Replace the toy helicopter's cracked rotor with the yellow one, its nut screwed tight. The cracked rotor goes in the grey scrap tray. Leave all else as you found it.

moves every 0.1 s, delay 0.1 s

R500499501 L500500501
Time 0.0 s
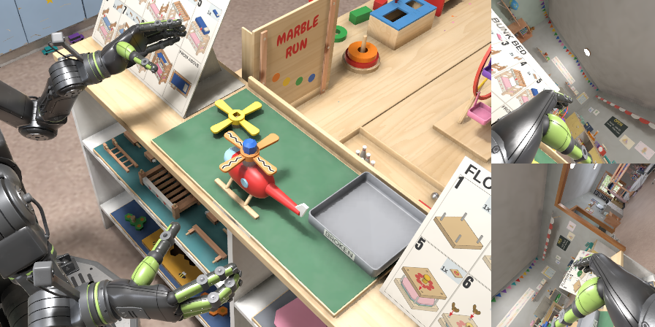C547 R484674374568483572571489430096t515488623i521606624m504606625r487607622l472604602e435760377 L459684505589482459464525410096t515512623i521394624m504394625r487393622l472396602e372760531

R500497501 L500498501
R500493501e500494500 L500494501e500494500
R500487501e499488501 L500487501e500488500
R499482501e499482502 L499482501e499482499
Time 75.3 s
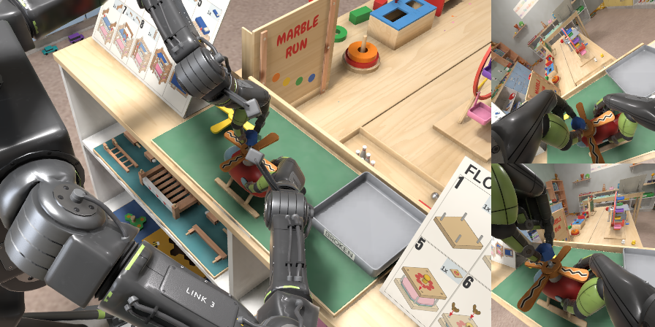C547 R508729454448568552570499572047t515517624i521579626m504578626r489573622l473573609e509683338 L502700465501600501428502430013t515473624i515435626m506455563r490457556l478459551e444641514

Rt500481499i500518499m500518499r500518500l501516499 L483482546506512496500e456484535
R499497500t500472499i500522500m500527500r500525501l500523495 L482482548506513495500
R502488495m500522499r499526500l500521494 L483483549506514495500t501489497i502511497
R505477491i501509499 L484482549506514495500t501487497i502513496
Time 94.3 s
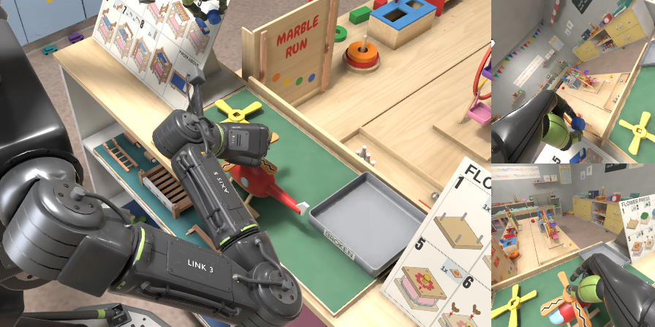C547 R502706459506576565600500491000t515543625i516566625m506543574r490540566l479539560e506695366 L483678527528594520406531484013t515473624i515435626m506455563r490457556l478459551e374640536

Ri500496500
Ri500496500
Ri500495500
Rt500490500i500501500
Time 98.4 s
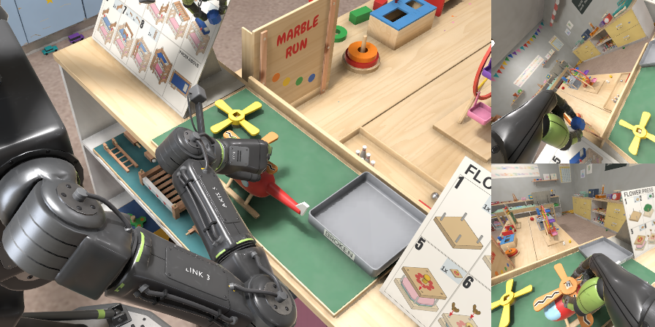C547 R503715459506576565600500491019t515523624i515569626m507544568r490540560l479540554e504698363 L483678527528594520406531484012t514473624i515435626m506455563r490457556l478459551e374640536

Rt501510498m500500497r500501497l500501498
R499497499m500500497l500501498
R499494499 Lt502491498
R500491499t501511498i502488497m500501498r499501499l500501499
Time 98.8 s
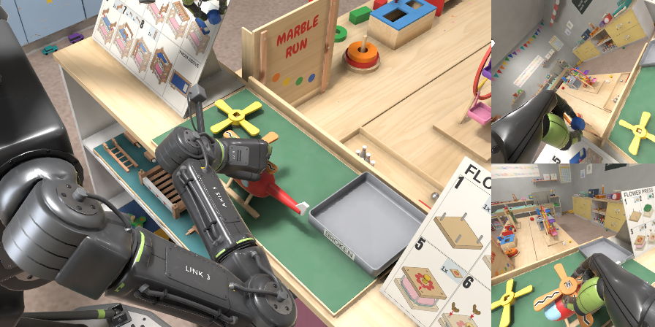C547 R503714459506576565600500491019t515523625i515570626m507544564r490541557l478541552e504698363 L483679527528594520406531484013t514473624i515435626m506455563r490457556l478459551e374640536

R500490499i502487497l500501499
R499488499t501512498m500501499r500501499
R499486499r500501499
R500485498r500502499e505493504
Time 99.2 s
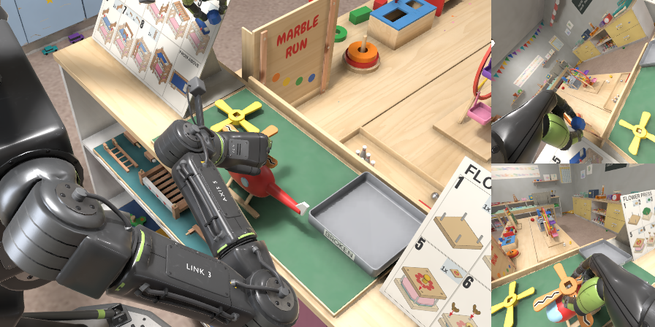C547 R502710459506576565600500491020t515522625i515569626m507545563r490542556l478542551e505697365 L483678527528594520406531484013t515473624i515435626m506455563r490457556l478459551e374640536

R500486498e505493504
R500489498e504496503
hold
hold
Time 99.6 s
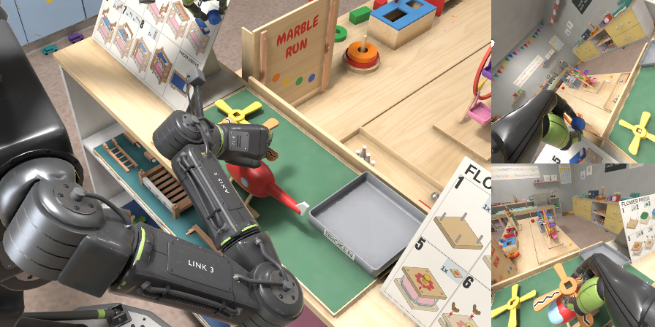C547 R502706459506576565600500491020t515522625i515569626m507545563r490543556l478542551e507695366 L483679527528594520406531484013t515473624i515435626m506455563r490457556l478459551e374640536

hold
R510498495501501500500
R522498490501503500500
R533499484500505500500
